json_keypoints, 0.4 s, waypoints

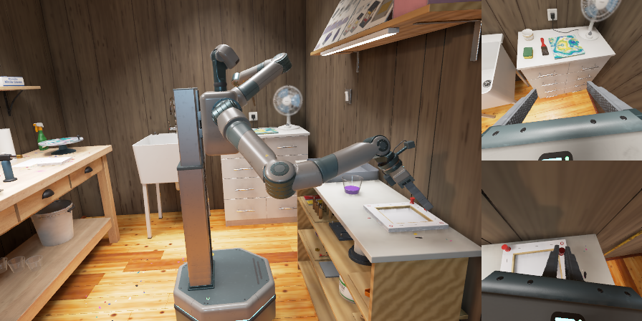R 708 -619 880, 62 -20 -76, -32 -95 -1, 15. L 229 708 1144, 22 66 -72, 98 -17 14, 128. Base. Camera 44 -1502 1303, 6 97 -25, 100 -7 -5
{"right": {"points": [634.1, -594.3, 970.9, 713.8, -602.2, 879.9, 702.9, -635.0, 879.7]}, "left": {"points": [202.2, 628.7, 1229.6, 300.7, 695.6, 1154.2, 156.4, 720.6, 1133.0]}, "base": [0.0, 0.0, 0.000]}

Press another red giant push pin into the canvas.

{"right": {"points": [634.0, -596.7, 967.4, 711.2, -612.8, 876.5, 704.7, -631.7, 876.5]}, "left": {"points": [202.2, 629.3, 1229.4, 300.7, 696.1, 1154.0, 156.4, 721.1, 1132.7]}}
